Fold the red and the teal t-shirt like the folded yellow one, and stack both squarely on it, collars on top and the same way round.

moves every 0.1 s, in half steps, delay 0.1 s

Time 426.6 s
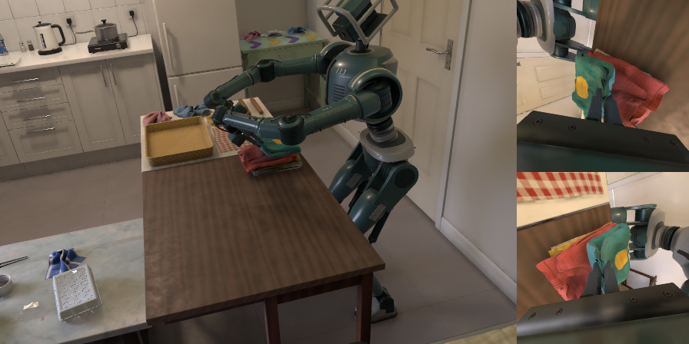C529 R478690680570572500570432519007e493641732 L486690651560572534429568481006e513650589

R496512499 L496512499
R495512497 L495512497
R495514497 L495514497501498498500
R493516498499500498500 L493516498
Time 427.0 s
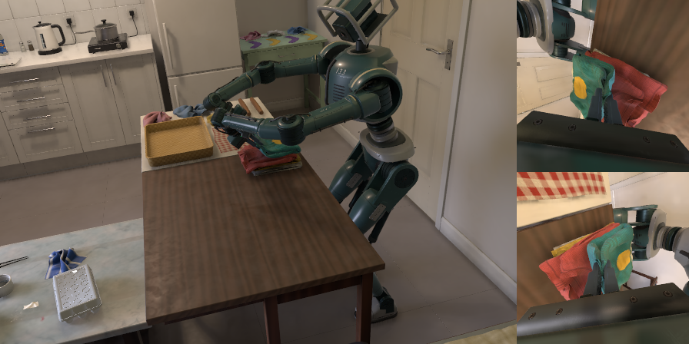C529 R477692680570572501570431519007e493642729 L485692651561572534430569481006e513651590

R491518496 L491518498
R493518496 L491518496
R493518498502498499500 L493518496
R491518498 L493518498
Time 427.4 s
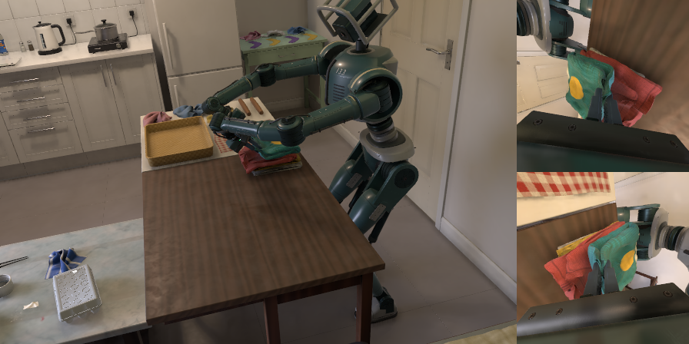C529 R475696679570571501570431519007e493645725 L483696650561571535431569481006e513652592

R491516496500498500500 L493518498499498498500
R491516498 L491516498
R493516498 L493514498
R493514498 L495512497
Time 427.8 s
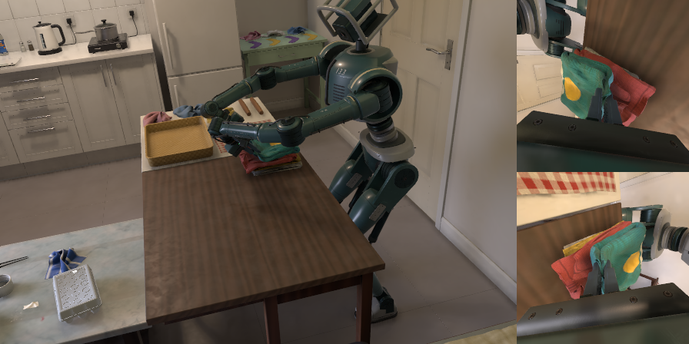C529 R473699679570571503569431520007e493646721 L481699650561570536431570480006e513654594

R495512497 L496512499
R496508499500498500500 L496510499
hold
R500502500
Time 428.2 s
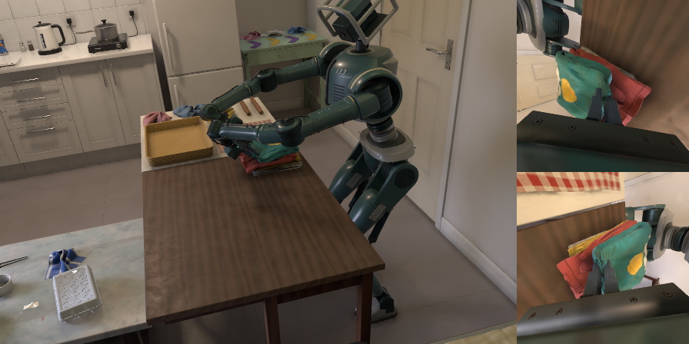C529 R472702679570571503569431520007e494647719 L480702650561570536431570480006e513654595

hold
hold
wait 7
L500500500500500500505
R502498501500500500505 L502498501500500500510
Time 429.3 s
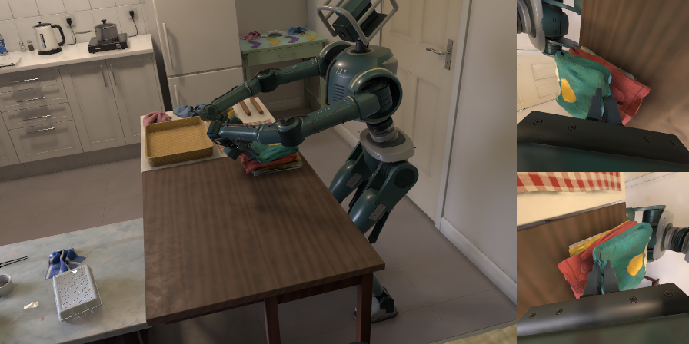C529 R472702679570571503569431520007e494648719 L480702650561570536431570480006e513654595

hold
L502498501501500502494
R500498500500502500497 L502498501
R502496501498502501505 L502498501499498502506
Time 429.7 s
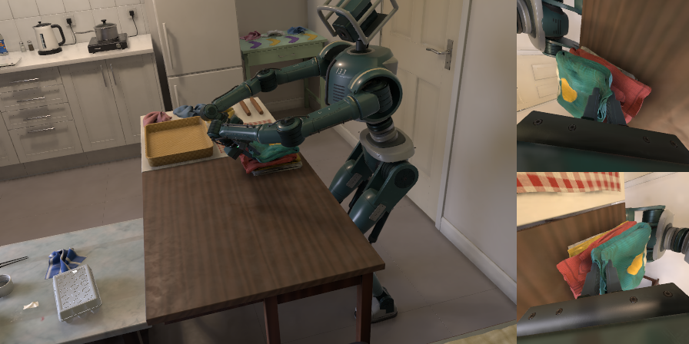C529 R472701679570571503569431520012e494647720 L481701650561571536431569480009e513654594

R501496502 L501496502
R500496500501500502510 L500496500500500500508
R499496498501500502500 L500496500500500500500
R500496500 L500496500501500502500
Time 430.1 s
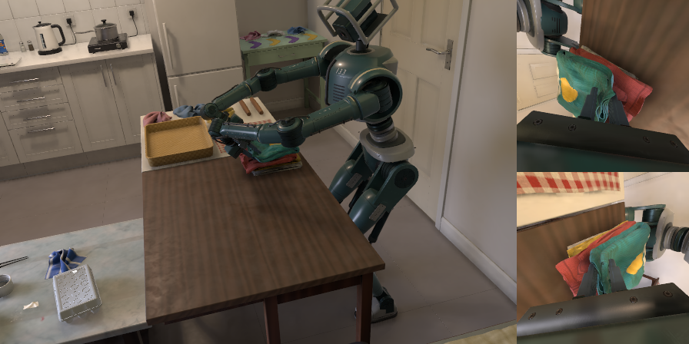C529 R473701679570572502570431520023e493647722 L481701650560571536430569479022e513654593

R498496501499500502500 L498496501499500504500
R493496498497500505500 L493496498497500505500
R489494497498500507500 L489496497497500505500
R484494496500500506500 L486494495500500506500
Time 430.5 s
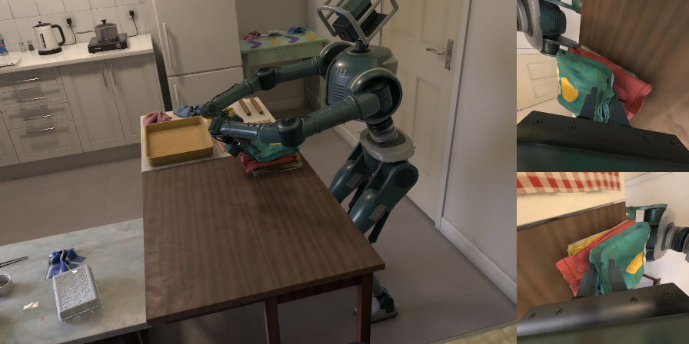C529 R472700679568573501572433521023e493646722 L480700650558574535428566479022e513653593

R482494495500500506500 L481494493500500506500
R481496493498500507503 L479494491498500507503
R479494493498500507500 L478494496498500507500e492480510
R478492496498500507497 L478492496498500507500
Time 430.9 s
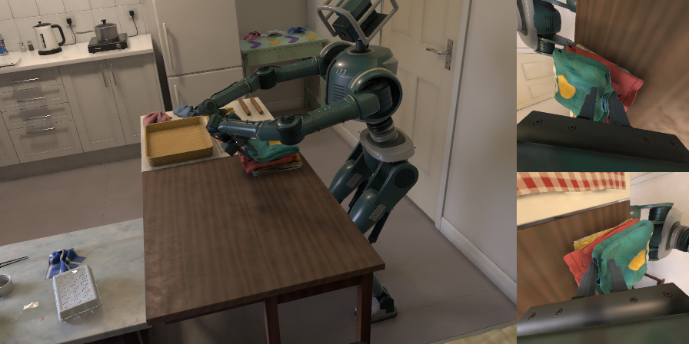C529 R468698677564577501575437522026e493644719 L476698648554577534425563478025e512650594

R479492493496500509500 L478492494496500509500
R479492491497500511503e501484496 L478492494495500512500
R478490494497500513500e496480495 L478490496497500513500
R478488494497500511500 L478488494497500513500
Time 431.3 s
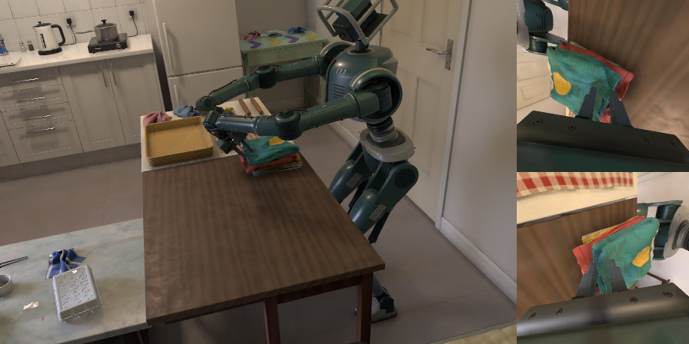C529 R463697676559581499579443523026e493641717 L471697648549581532421557476025e511647595

R479488493497500511500 L478486494497500511500
R480488495495500512500 L479486493497500511503
R481484497495500514500 L483484492495500514500
R482482501495500514504 L489482491495500514500
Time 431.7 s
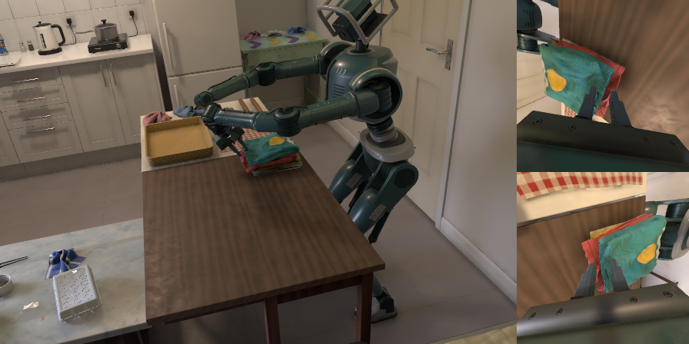C529 R459694675551586496584451524026e493638718 L467694646541586531416549475028e511644594

R485480504496500516500 L491480490496500516500
R485478506496500516505 L491478488496500516503
R486474508496500516500 L492474486496500516500
R488474508496500516500 L494472487496500516500
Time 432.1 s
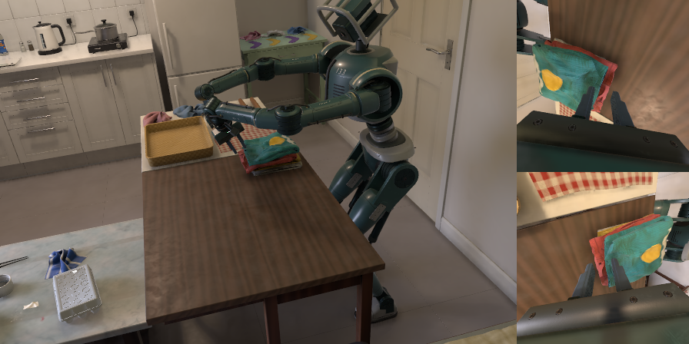C529 R455689676541591494589461526031e493634725 L465689644531591528411538474031e512640589

R489472507495500514500 L496472486495500514500
R490472509495500514503 L496472486495500514503
R490474509497500511500 L496474486497500511500
R492474508497500511500e505476526 L496474486497500511500
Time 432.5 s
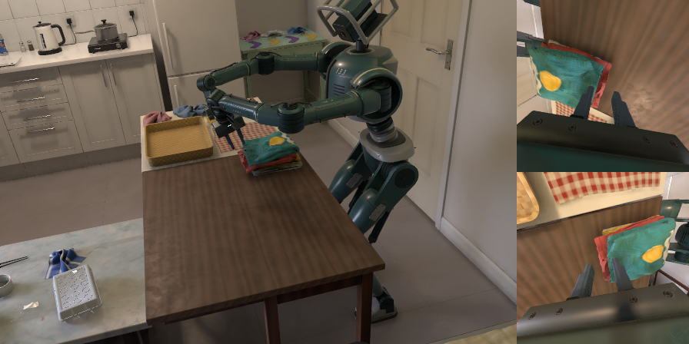C529 R453683678531595491592472527034e493630731 L464683641521595525408528473034e514637584

R494478508496500509500 L497476488496500509500
R494480510496500509500 L497480490498500507500
R497488505 L498488494499500504500
hold
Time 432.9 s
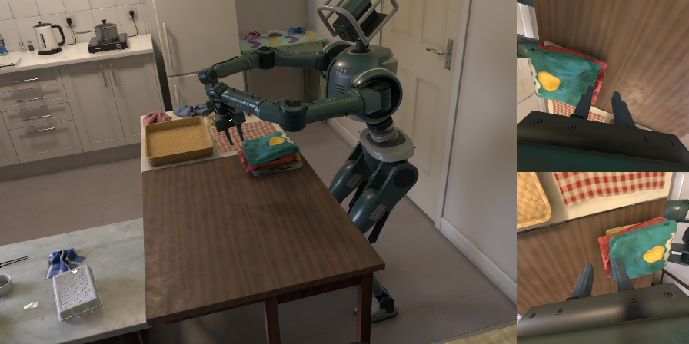C529 R452679679525596489594479527034e494627736 L463679638515596523406521472034e515634581

hold
hold
R503490510501502504506 L507488494499500502507
R507476519500502506514 L515476486497500505514
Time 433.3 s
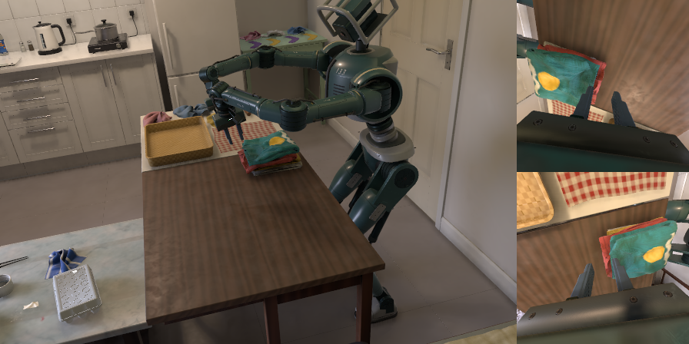C529 R452678679525596489594479527034e494626737 L464678638514596523406521472034e515634580

R513464525499502511500 L521464480496502509500e514476469
R516460529499502511513 L525460477494502510512e521474463
R519456532499502513500 L528456474493500512500e524474460
R524456535500502515511 L532456473493500512511e525474462
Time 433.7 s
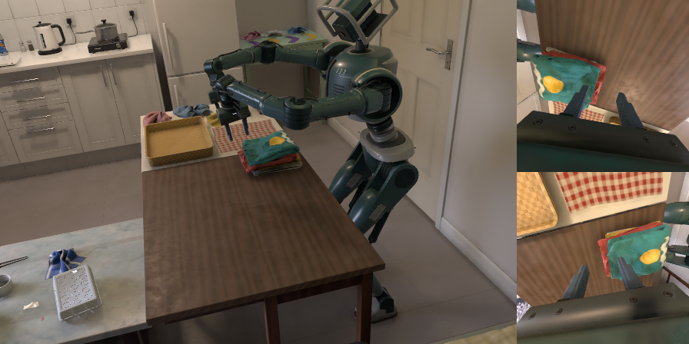C529 R454671685517598488596487526058e497622747 L468671634508598519405513472057e520629572

R530458540498502515500 L539458469493502512500e532476456
R533458543498502515511 L545458467494502514511e537476453
R535464544499504513500 L549462466493500512500
R539468545501506510509 L553468465494498510510
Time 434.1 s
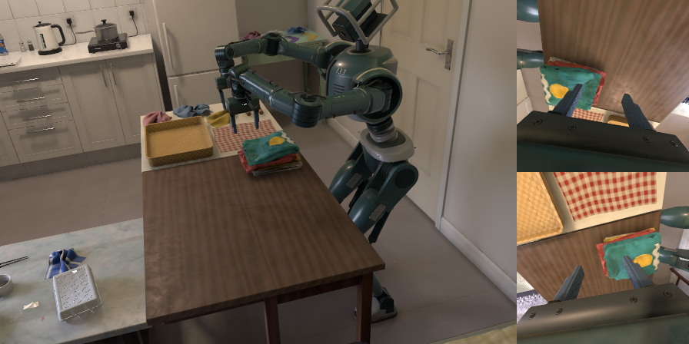C529 R461662694505599487597498524077e504618761 L477662627497599514404501473077e527624563

R544472546500508508500 L555472464496496507500
R548472547500508508508e545488558 L557474466495496505508
R552476546502508506500 L561474467495498505500
R555478543502508506508 L561476467495498505507
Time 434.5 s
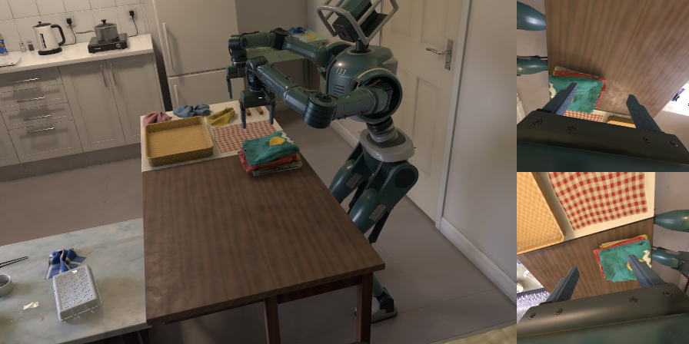C529 R471656703497599487598505519093e513616774 L489656619491599510405495470093e536622554

R555482541502508506500 L560482469495498504500
R552484540502506506505 L559486472497496503506
R549490534501506504500 L553490475497498503500
R545494529501504504504 L549492476497498503504
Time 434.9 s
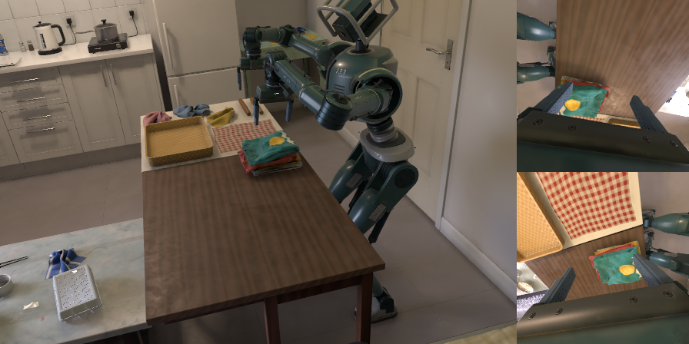C529 R482652712492599488599510513106e522617783 L502652613487599507406490468106e546622547

R540496526501504504500 L542496480497498503500
R535498522501504502500 L535498484499498502500
R520498513 L520500490
hold
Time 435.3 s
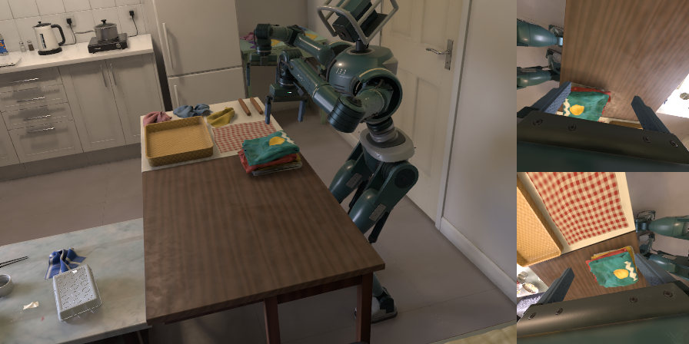C529 R490651717489599488599512510110e528619788 L510651609485599505406487468110e552622543

R498500501500500500500 L500500500
hold
hold
hold
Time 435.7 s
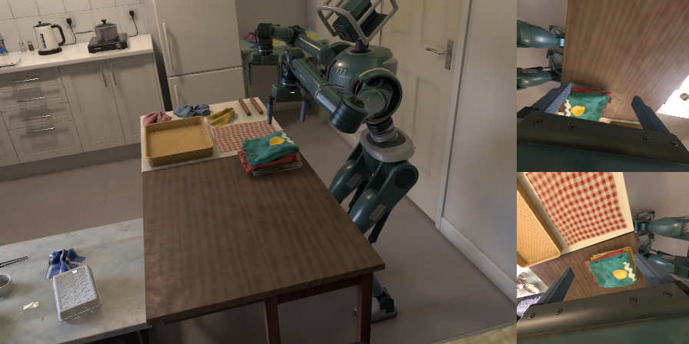C529 R490651717489599488599512510110e528619788 L510651609485599505406487468110e552622543

hold
hold
hold
hold
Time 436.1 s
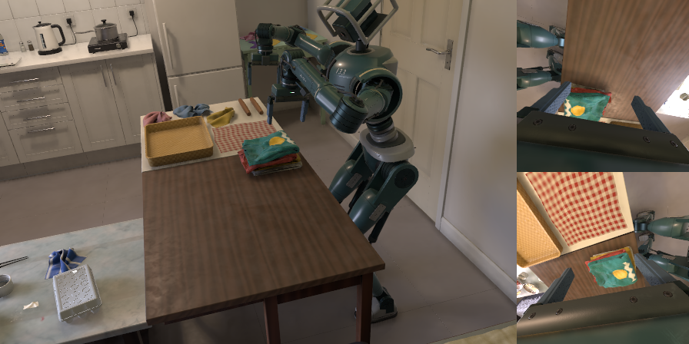C529 R490651717489599488599512510110e528619788 L510651609485599505406487468110e552622543

hold
hold
hold
hold
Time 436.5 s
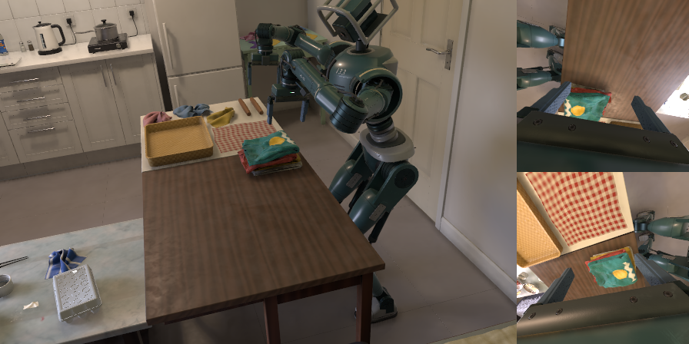C529 R490651717489599488599512510110e528619788 L510651609485599505406487468110e552622543

done
